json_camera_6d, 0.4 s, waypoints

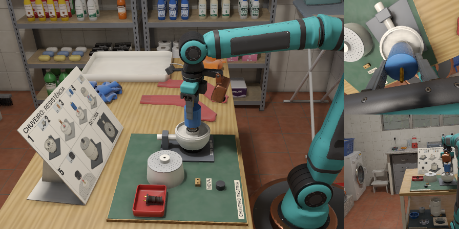R 68 -12 1216, 3 85 53, 33 -51 80, 55. Camera 805, -3 -85 -53
{"arm": {"position": [0.068, -0.012, 1.216], "rotation": [-0.943, -0.153, 0.297, 0.332, -0.507, 0.795], "gripper": 0.055}}

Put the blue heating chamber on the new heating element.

{"arm": {"position": [0.069, 0.012, 1.230], "rotation": [-0.941, -0.155, 0.301, 0.338, -0.507, 0.793], "gripper": 0.045}}
